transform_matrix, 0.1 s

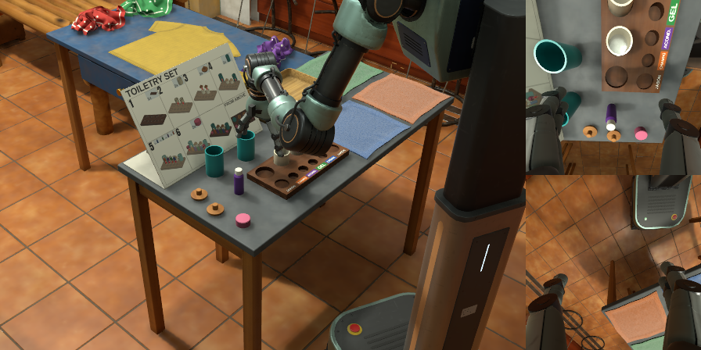R 293 -399 205, 0 0 -100, 0 100 0, 126, tips 0 -75 146, 12 74 147, -12 74 147. L 387 353 132, 0 0 -100, -90 -43 0, 126, tips 0 75 146, 12 -73 147, -12 -73 147. Base. Camera -974 910 1117, 74 -31 -60, -38 -93 1
right matrix: -1.000 0.000 -0.002 0.293 0.000 1.000 0.001 -0.399 0.002 0.001 -1.000 0.205; gripper: 0.126; thumb: 0.000 -0.075 0.146; index: 0.012 0.074 0.147; middle: -0.012 0.074 0.147
left matrix: 0.426 -0.905 0.002 0.387 -0.905 -0.426 0.001 0.353 0.000 -0.002 -1.000 0.132; gripper: 0.126; thumb: 0.000 0.075 0.146; index: 0.012 -0.073 0.147; middle: -0.012 -0.073 0.147
base: 0.000 0.000 0.000

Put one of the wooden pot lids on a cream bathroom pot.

right matrix: -1.000 0.000 -0.001 0.293 0.000 1.000 0.001 -0.399 0.001 0.001 -1.000 0.204
left matrix: 0.426 -0.905 0.002 0.385 -0.905 -0.426 0.001 0.357 0.000 -0.002 -1.000 0.132; gripper: 0.113; thumb: 0.000 0.063 0.146; index: 0.012 -0.061 0.147; middle: -0.012 -0.062 0.147
